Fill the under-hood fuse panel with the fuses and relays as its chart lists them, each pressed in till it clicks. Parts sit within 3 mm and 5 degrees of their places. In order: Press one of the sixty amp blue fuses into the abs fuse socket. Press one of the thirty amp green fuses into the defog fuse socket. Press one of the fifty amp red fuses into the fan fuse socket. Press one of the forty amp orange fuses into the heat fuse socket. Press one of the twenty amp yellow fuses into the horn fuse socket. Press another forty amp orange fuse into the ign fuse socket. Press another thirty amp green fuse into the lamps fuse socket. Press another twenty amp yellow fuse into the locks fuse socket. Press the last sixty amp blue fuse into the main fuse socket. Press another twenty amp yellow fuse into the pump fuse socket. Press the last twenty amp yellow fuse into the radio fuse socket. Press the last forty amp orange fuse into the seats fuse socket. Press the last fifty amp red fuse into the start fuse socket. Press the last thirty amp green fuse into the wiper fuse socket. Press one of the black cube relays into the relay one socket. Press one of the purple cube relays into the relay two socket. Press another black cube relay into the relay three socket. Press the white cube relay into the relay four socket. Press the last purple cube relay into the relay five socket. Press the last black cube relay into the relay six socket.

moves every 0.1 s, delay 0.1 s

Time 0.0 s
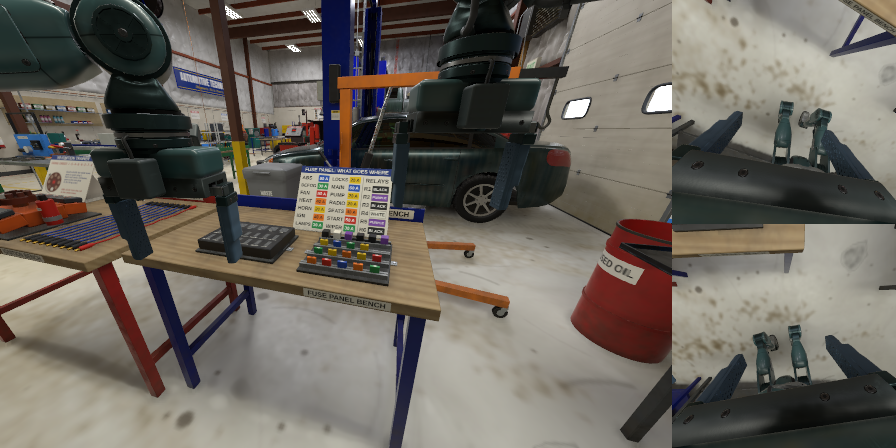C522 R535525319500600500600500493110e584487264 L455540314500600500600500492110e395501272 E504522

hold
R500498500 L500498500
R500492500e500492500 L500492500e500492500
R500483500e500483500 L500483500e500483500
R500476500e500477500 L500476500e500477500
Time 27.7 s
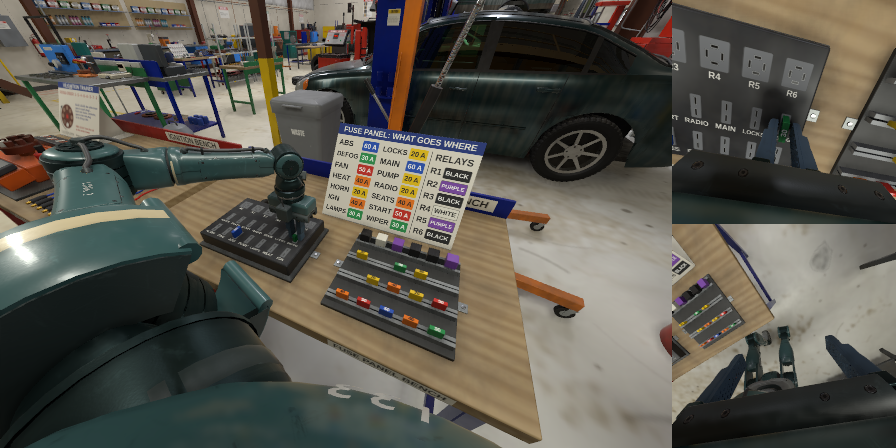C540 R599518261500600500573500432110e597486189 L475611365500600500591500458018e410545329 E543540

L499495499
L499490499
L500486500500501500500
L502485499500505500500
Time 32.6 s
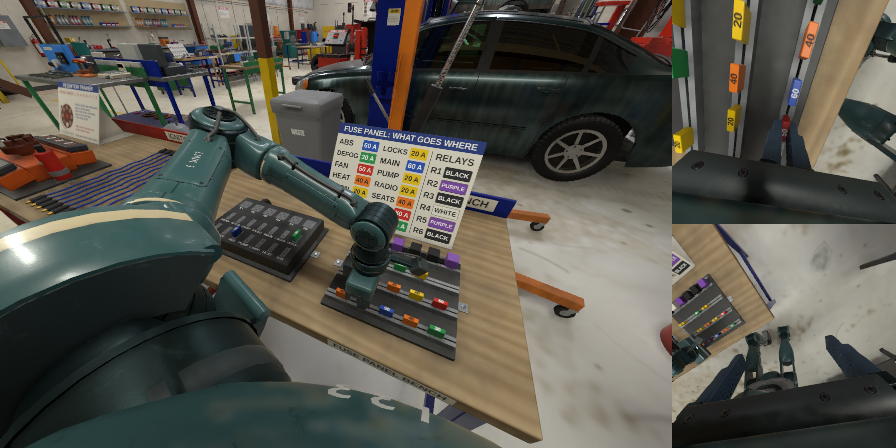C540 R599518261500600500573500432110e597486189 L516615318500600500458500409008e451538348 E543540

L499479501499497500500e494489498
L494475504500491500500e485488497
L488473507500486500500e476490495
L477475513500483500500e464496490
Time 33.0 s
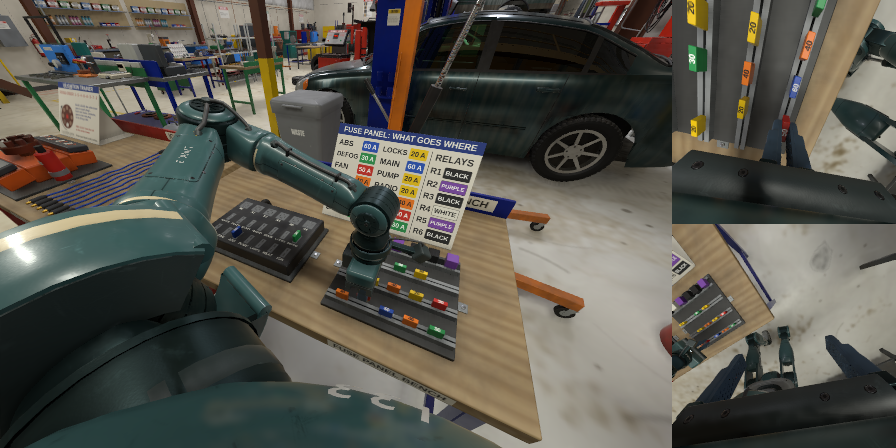C540 R599518261500600500573500432110e597486189 L514606319500600500466500406008e445534347 E543540

L468479520500482500500
L458486525500481500500
L453493528500481501500
L451498529500481501500
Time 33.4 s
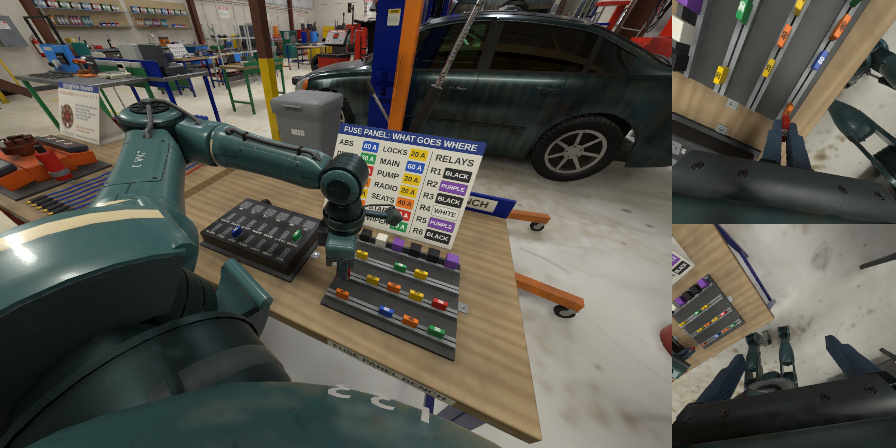C540 R599518261500600500573500432110e597486189 L500598328501600500492500400008e422538338 E543540

L450500530500481501500
L449500530500481501500
L449500530501481501500
L449501530501481501500e472523464
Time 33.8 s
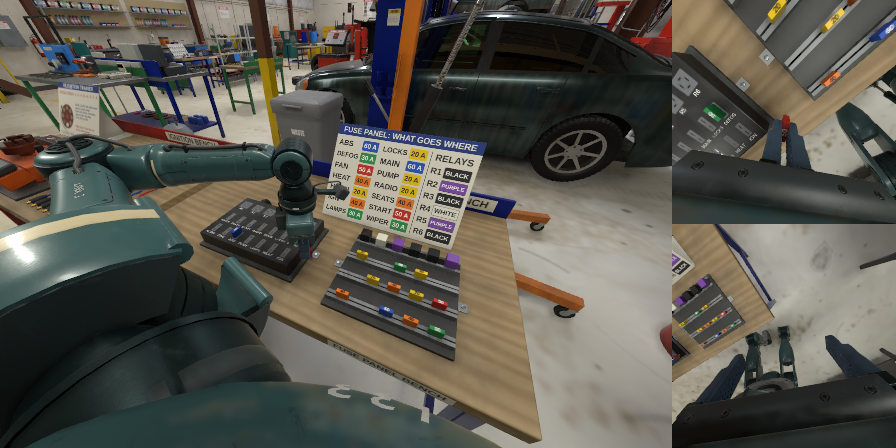C540 R599518261500600500573500432110e597486189 L479598340501600499520499402008e403547322 E543540

L449501530501481501500e479520468
L449500530500481501500e482516471
L448500530500481502500e487509477
L449500531500481501500e491510481
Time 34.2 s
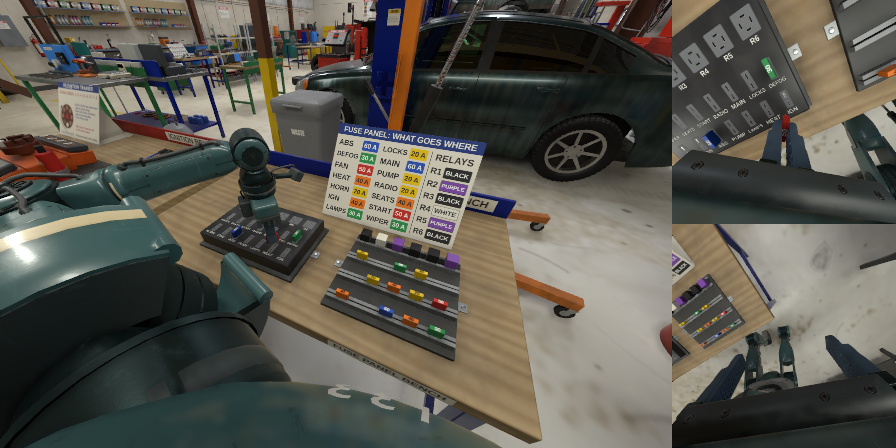C540 R599518261500600500573500432110e597486189 L458598352501600500546499411008e395554310 E543540

L450501530501481501500
L450501530501481501500
L451501529500481501500
L458503525500481501500e500501500
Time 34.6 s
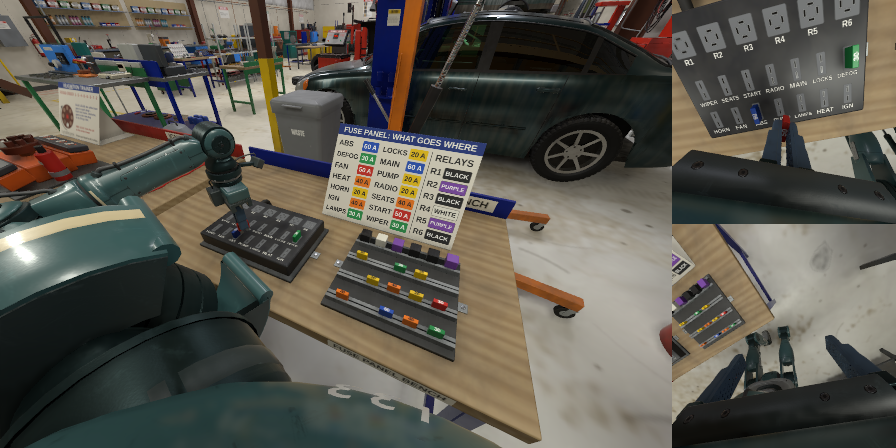C540 R599518261500600500573500432110e597486189 L437599365501600500569499428008e393556305 E543540

L467507521501481501500e500502500
L478511514501482501500e500501500
L487513508501483501500
L495513504501487501500
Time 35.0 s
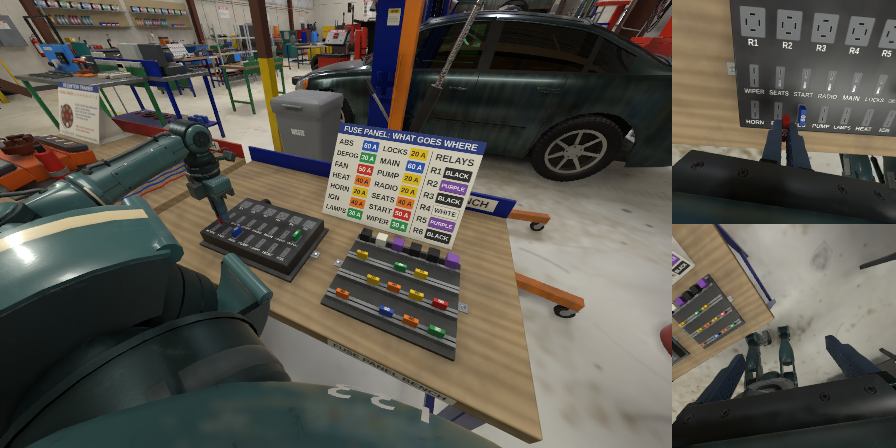C540 R599518261500600500573500432110e597486189 L424602372501600500586499449008e393556304 E543540

L499512501500493501500
L500509500500497500500
L500507500
hold
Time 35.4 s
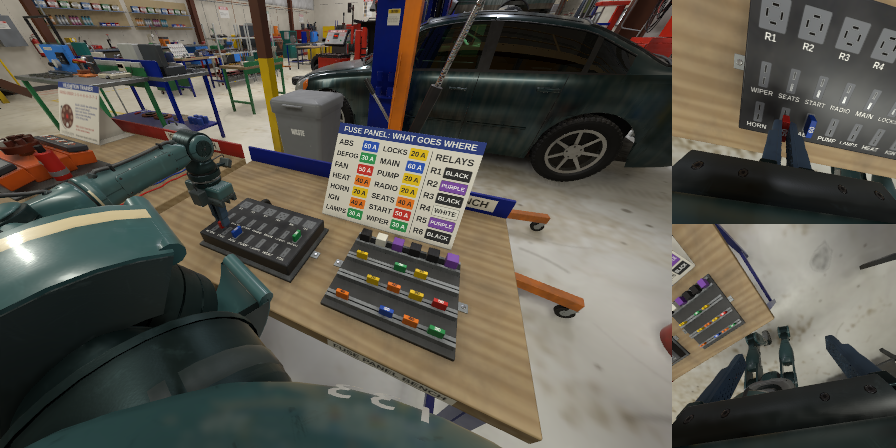C540 R599518261500600500573500432110e597486189 L424606373500600500591500458008e393556304 E543540

hold
hold
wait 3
L500500501
L500502501
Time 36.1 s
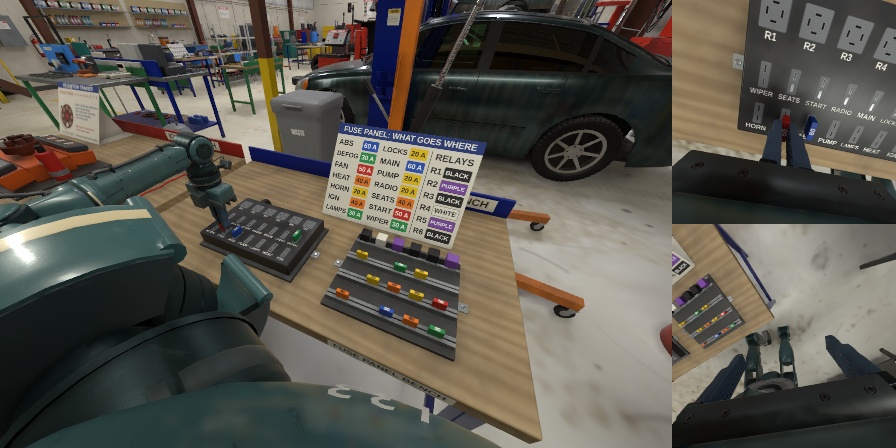C540 R599518261500600500573500432110e597486189 L424607373500600500591500458008e393556304 E543540

L500504501
L500505500
L500505500
L500505500
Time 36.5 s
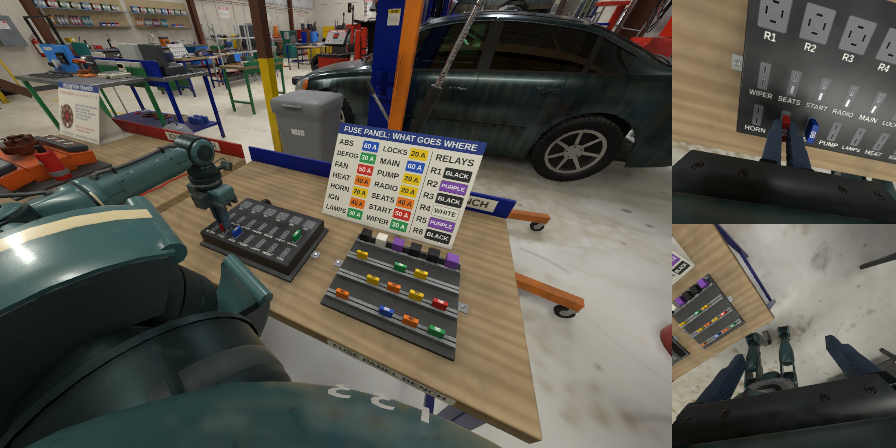C540 R599518261500600500573500432110e597486189 L424608373500600500591500458008e393556305 E543540

L500506500
L500507500
L500508500
L500509500
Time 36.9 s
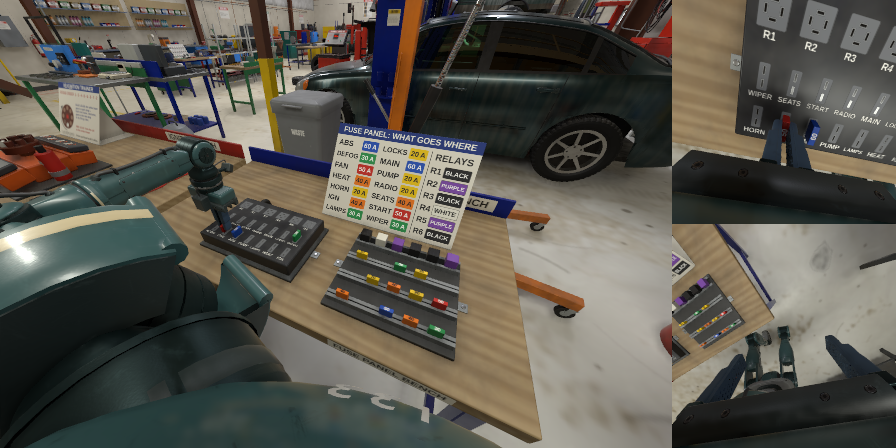C540 R599518261500600500573500432110e597486189 L424609374500600500591500458008e393556305 E543540

L499510500
hold
L500504500e501505500
L500501500e501505500
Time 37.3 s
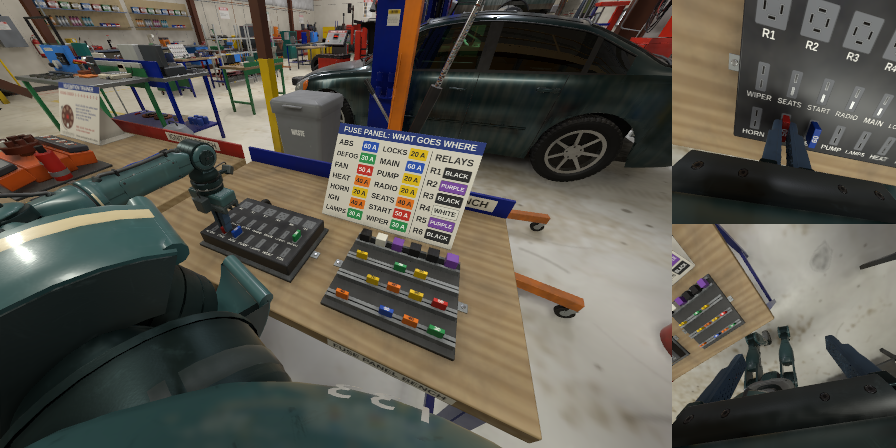C540 R599518261500600500573500432110e597486189 L424611373500600500591500458008e393557305 E543540

L500499500e500501500
L500498500
hold
hold
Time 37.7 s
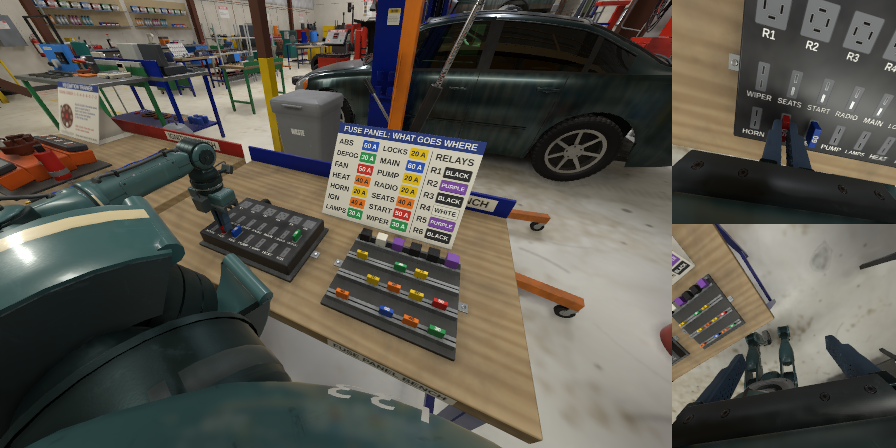C540 R599518261500600500573500432110e597486189 L424610373500600500591500458008e393557304 E543540

L500500500
hold
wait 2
L500500500500500500510
hold
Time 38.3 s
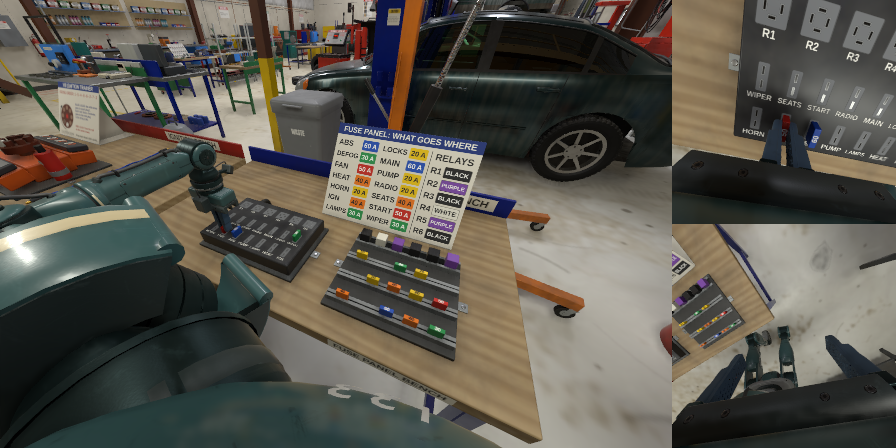C540 R599518261500600500573500432110e597486189 L424610373500600500591500458012e393557304 E543540

hold
hold
L500498500
L500495500
L500491500
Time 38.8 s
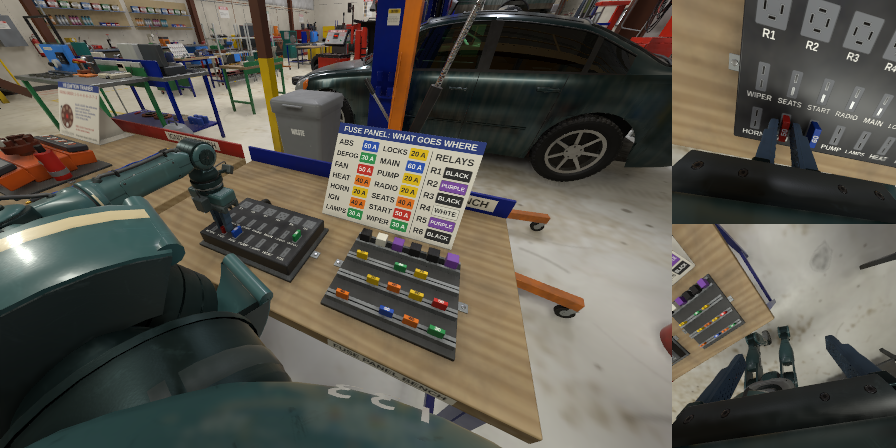C540 R599518261500600500573500432110e597486189 L424610373500600500591500458018e393557304 E543540

L500487500500502500500
L502485498500505500500
L507486496500511500500
L514490491500516500504
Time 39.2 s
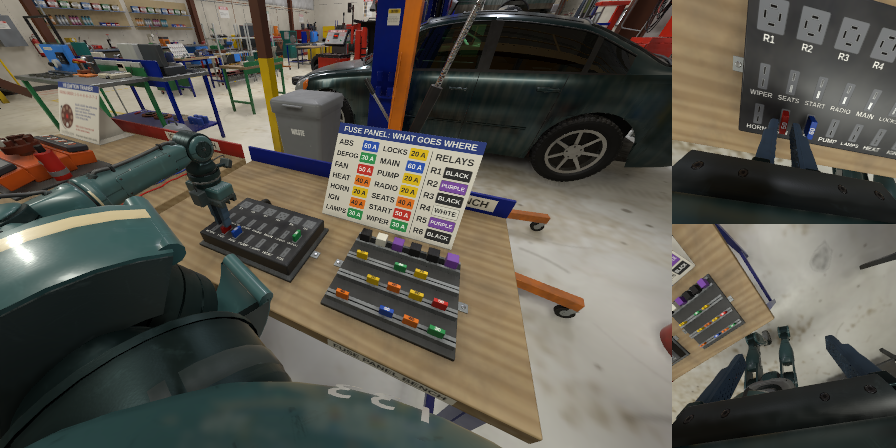C540 R599518261500600500573500432110e597486189 L424604373500600500588500453018e393556304 E543540

L524494486500519500500e500503499
L533498480499520500500
L541500476499520500500
L545500473500520500500
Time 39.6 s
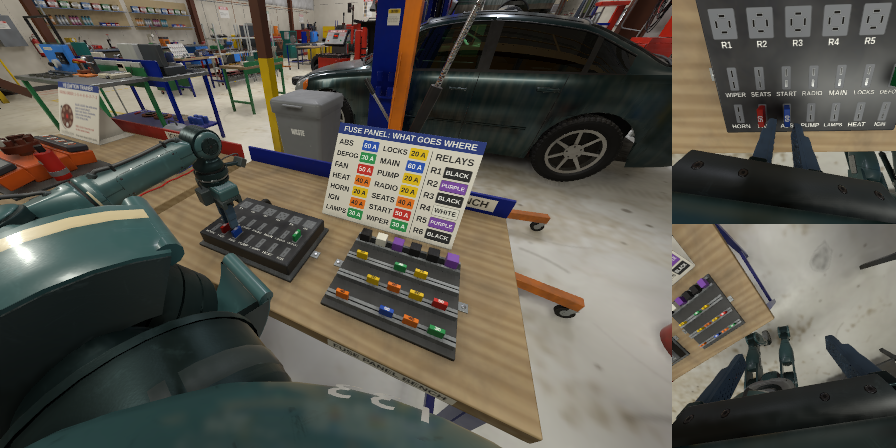C540 R599518261500600500573500432110e597486189 L435602366500600500572500431022e393556305 E543540

L546500472500520500500e504498509
L547500471499520500500e506496514
L547500472499520499500e509494518
L547500472499520499500e512492522
